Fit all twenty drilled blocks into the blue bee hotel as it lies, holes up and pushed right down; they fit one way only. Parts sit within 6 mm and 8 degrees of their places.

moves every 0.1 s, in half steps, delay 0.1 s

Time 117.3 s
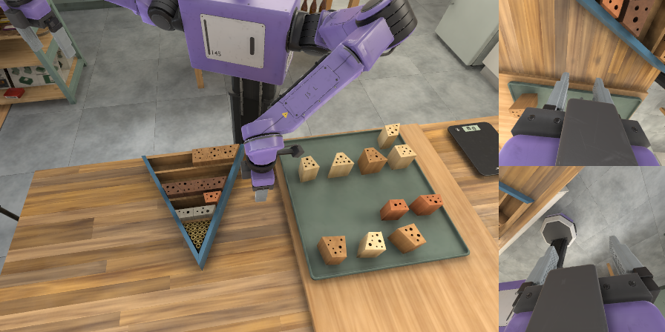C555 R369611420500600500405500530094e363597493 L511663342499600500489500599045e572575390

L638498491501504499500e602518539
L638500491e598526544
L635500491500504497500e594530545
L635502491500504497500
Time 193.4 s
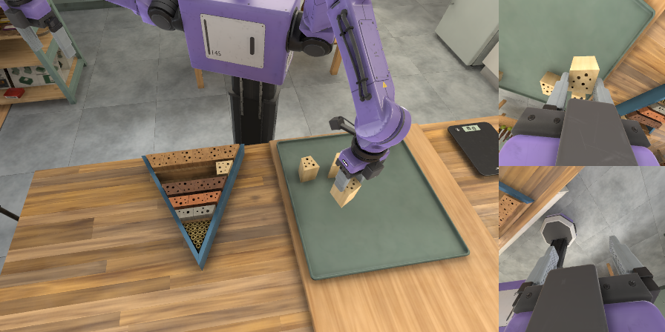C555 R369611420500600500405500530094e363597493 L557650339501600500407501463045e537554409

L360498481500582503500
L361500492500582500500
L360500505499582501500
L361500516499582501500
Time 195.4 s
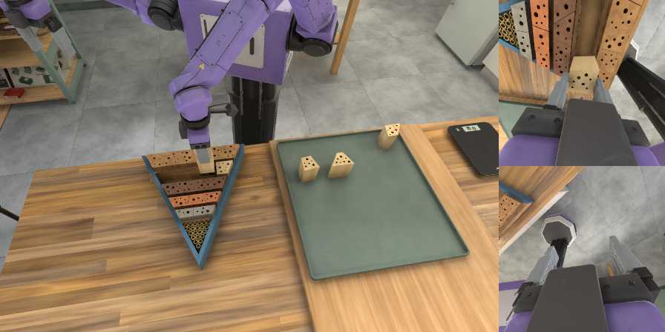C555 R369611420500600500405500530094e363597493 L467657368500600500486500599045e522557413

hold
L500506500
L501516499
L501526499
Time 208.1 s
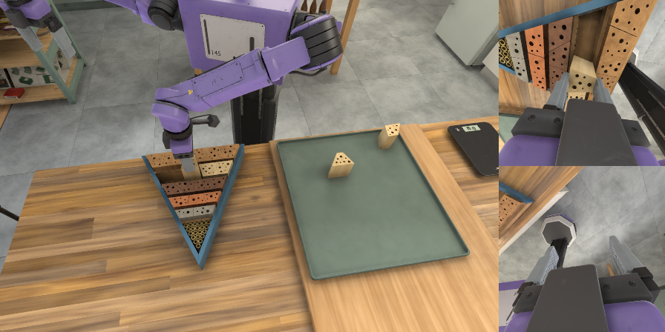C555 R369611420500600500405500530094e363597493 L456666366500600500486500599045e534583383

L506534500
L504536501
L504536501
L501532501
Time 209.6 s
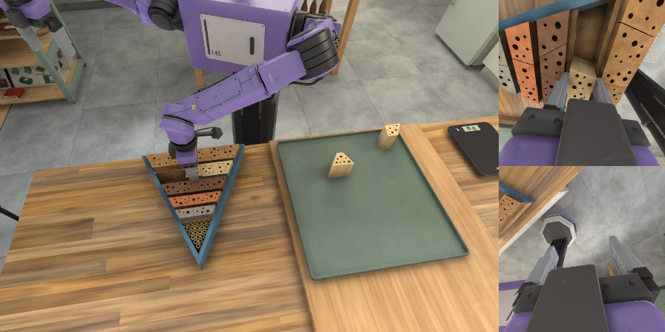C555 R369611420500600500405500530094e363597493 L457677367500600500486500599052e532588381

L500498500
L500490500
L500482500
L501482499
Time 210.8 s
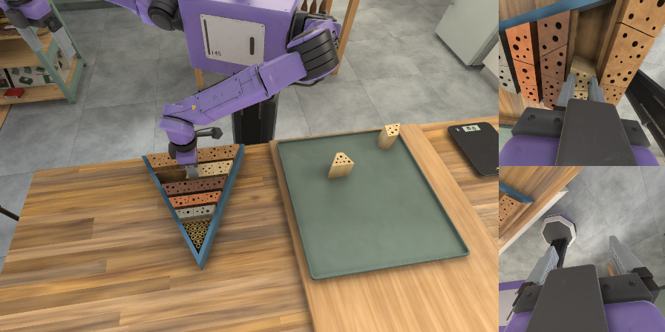C555 R369611420500600500405500530094e363597493 L457677366500600500485500599026e532588381

L506462497500498500533
L523440481500492500500
L546432461500484500500
L572446439500470500500e565474500
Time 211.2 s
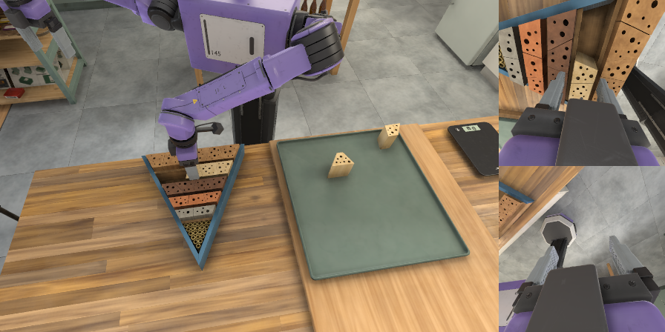C555 R369611420500600500405500530094e363597493 L459670365500600500483500599059e534585382

L590468425500458500500e572484498
L602486417500446500500e575490498
L607494419500438500500e571490502
L610496424501432499500e568490505
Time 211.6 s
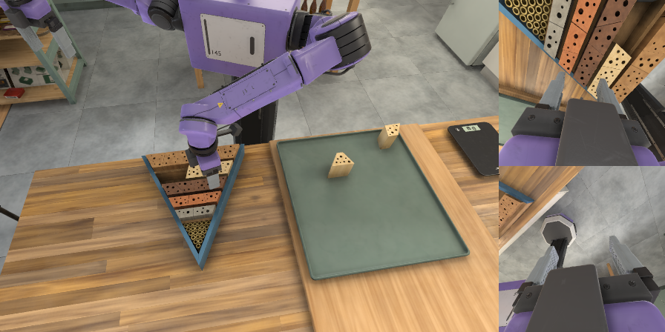C555 R369611420500600500405500530094e363597493 L477664350499600500453500589059e550581382

L613498430501432499500e566492508
L617496434500432500500e567492512
L622498438500432500500e567492515
L625496446500432500500e566490520
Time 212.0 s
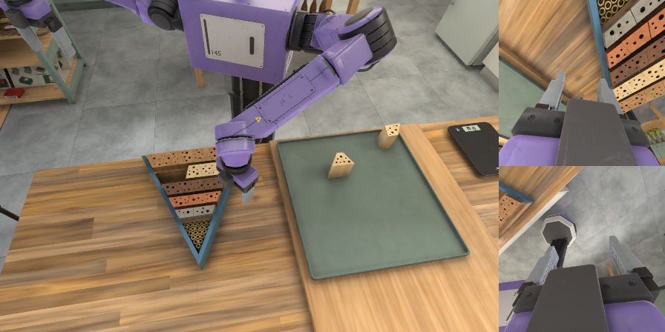C555 R369611420500600500405500530094e363597493 L497664338499600500422499562059e562580384

L628498454501432499500e566492522
L630498464500432497500e568494527
L632498474500432497500e569494531
L632498485499432499500e572492536
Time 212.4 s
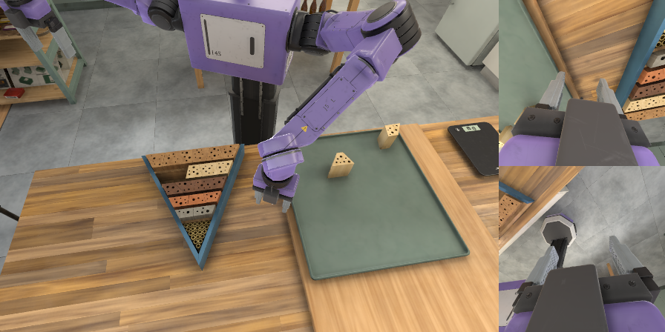C555 R369611420500600500405500530094e363597493 L516663332499600500405500530059e571579387

L634498498500432500500e574492543
L634498511500432500500e576492550
L633500524501432499500e575494557
L629500537501432499500e575494566
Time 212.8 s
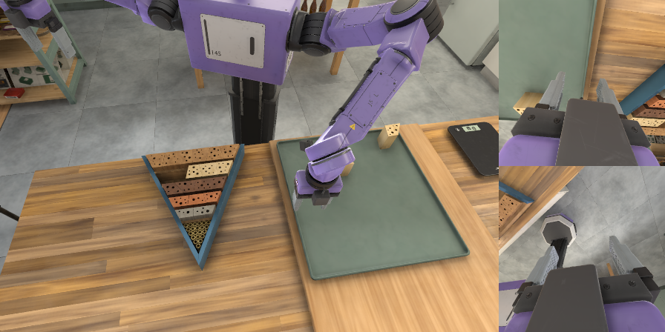C555 R369611420500600500405500530094e363597493 L543663332499600499401499483059e587577397

L625500549501432499500e574496573
L620500561501432499500e570494583
L609504570503434497500e524452581
L591504569504444498500e445398563
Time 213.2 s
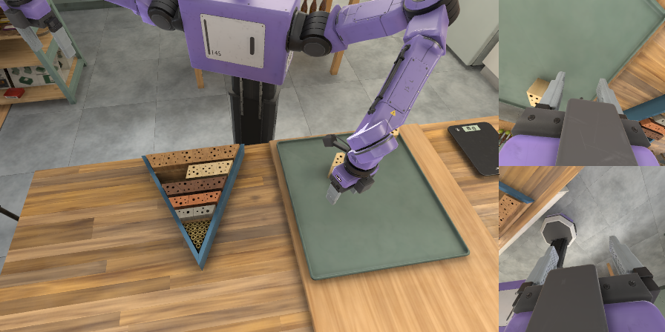C555 R369611420500600500405500530094e363597493 L564664341499600500416499445059e599575410

L576500559501452499500e396378543
L566494549500458497500e387396529
L565494554500456497500e395422526
L577498570500446497500e401438526
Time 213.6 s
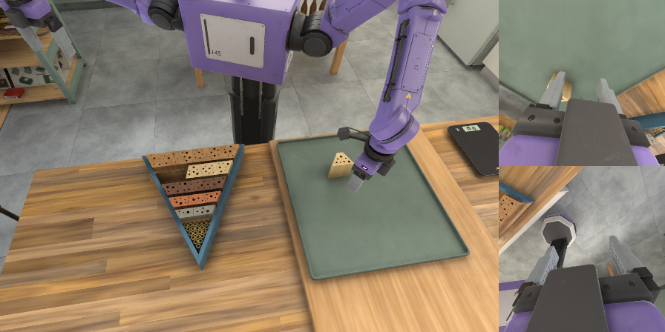C555 R368612420500600500405500530094e363597493 L576664352499600500435500424059e582557417

L589500586499438499500e408450527
L591500599499432499500e419460526
L586500605500432500500e434472521
L580502608501432499500e448480518
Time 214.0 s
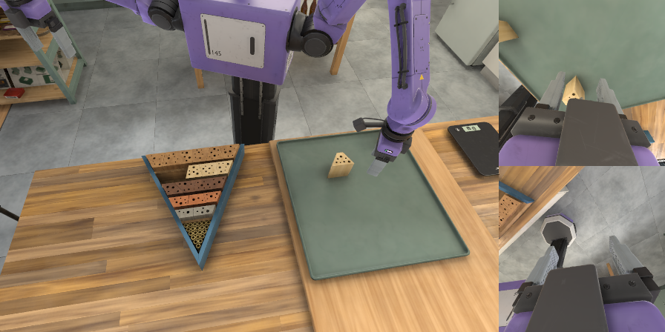C555 R369611420499600500405500530094e363597493 L591664368500600499469499405059e568549422

L577502611501434499500e464488516
L576504613503438500500e475492512
L575506614503448500500e482496502
L575508614503460500500e488500492
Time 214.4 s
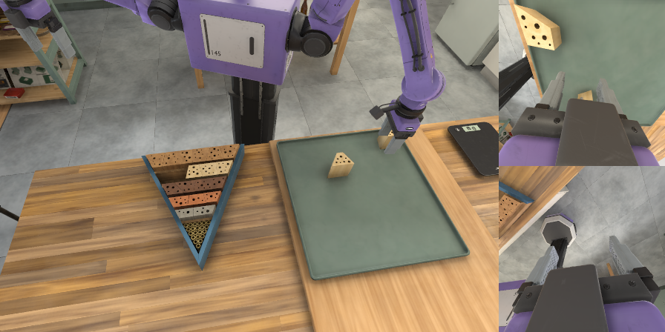C555 R369611420500600500405500530094e363597493 L605664387500600499506499400059e563547425

L566510600501474499500e496504483
L549516577e506508478
L531518550e510510477
L515514525503500500500
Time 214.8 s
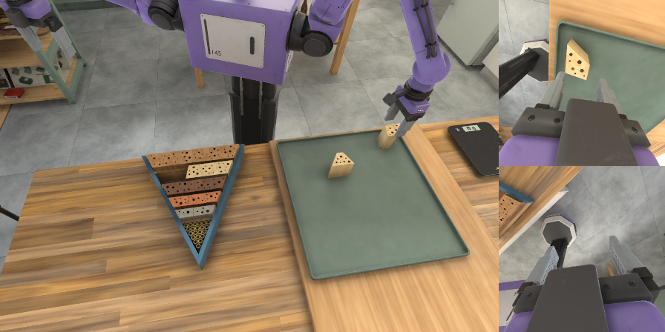C555 R369611420500600500405500530094e363597493 L614667402500600499518499402059e563548422

hold
hold
hold
L499512501500500500500e504506487
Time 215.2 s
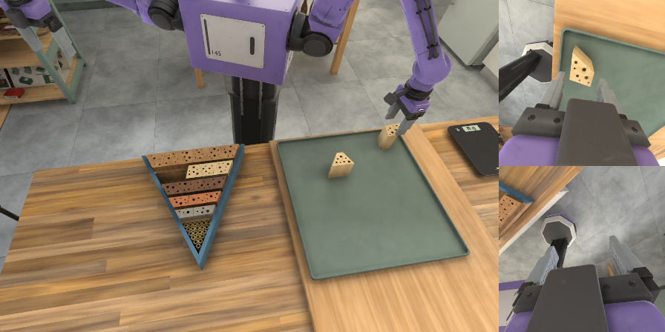C555 R369611420500600500405500530094e363597493 L615667403500600500518500402059e564549421

L500524500e507512474
L500534500e513516468
L500532500e514516472
L500524500e510512480
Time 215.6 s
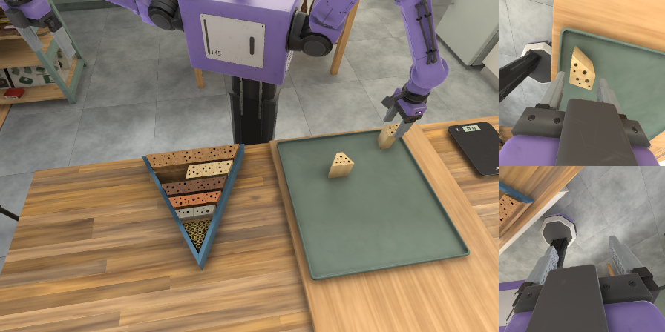C555 R369611420500600500405500530094e363597493 L615672403500600500518500402059e566551417

L499514501e504508484
hold
L499502501500500500460
L500500500500500500460
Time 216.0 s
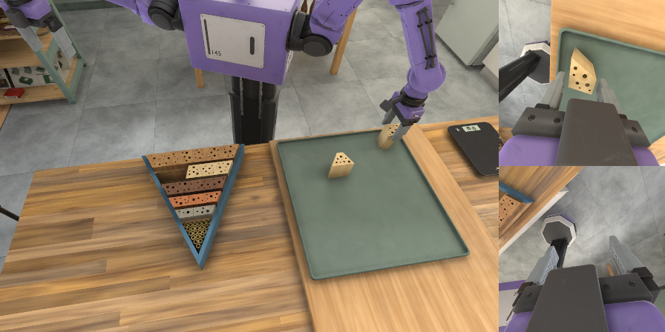C555 R369611420500600500405500530094e363597493 L615674403500600500518500402054e566552415

L501500499500500500460
L501500499500500500490
L500496500500500500490
L501478501500500500490e477496498
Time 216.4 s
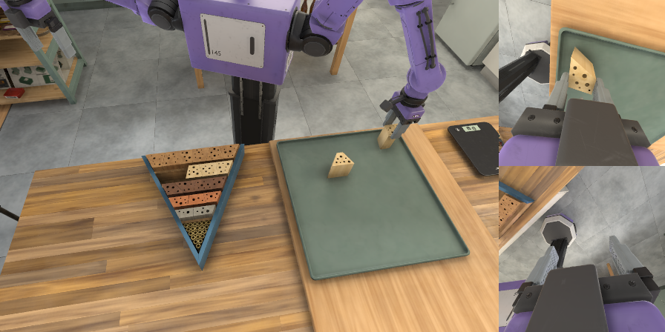C555 R369611420500600500405500530094e363597493 L615674403500600500518500402045e566552414

L501456501e452494494
L499426501e422494488
L497406497e404498483
L487402485e403500490
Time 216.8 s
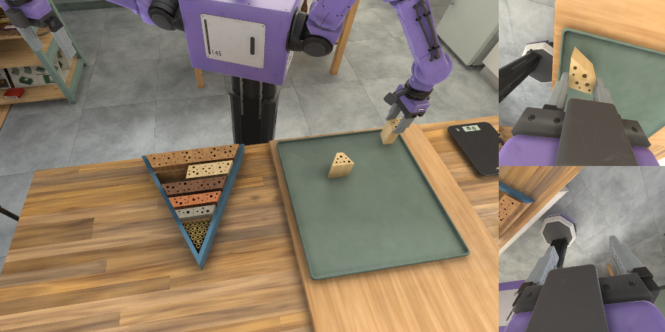C555 R369611420499600500405500530094e363597493 L615663403500600500518500402045e554551413

L473414464500504500500e414500503
L453442436500514500500e425502508
L436468412500524500500e436506504
L424486396501540501500e448508504
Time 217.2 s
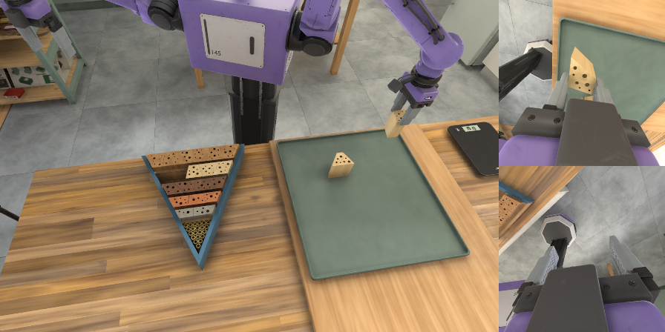C555 R369611420500600500405500530094e363597493 L608651394501600500511500401045e540551413

L417494389500552503500e459508503
L416496388499562501500
L416498388499566501500
L414496389499568501500
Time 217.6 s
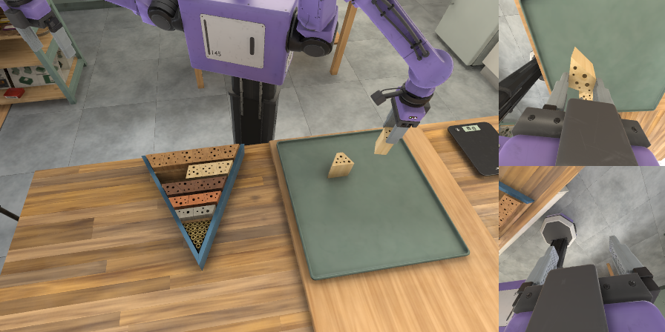C555 R369611420500600500405500530094e363597493 L594651375501600501477501403045e533553414

L411498392499568501500
L406498395499570501500
L403498398499570501500
L398496401499570501500
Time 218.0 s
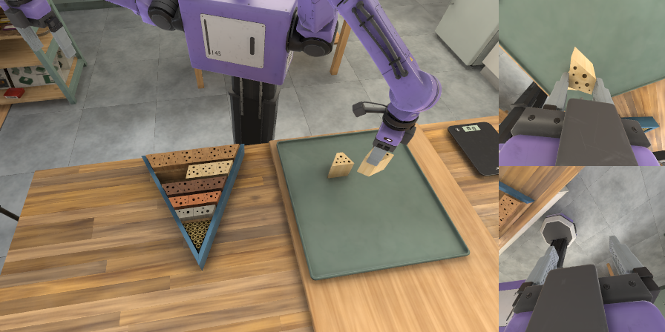C555 R369611420500600500405500530094e363597493 L578650356501600501440501420045e531554412

L394496406499568501500
L388496415499568501500
L383498420499570501500
L378498429499570501500
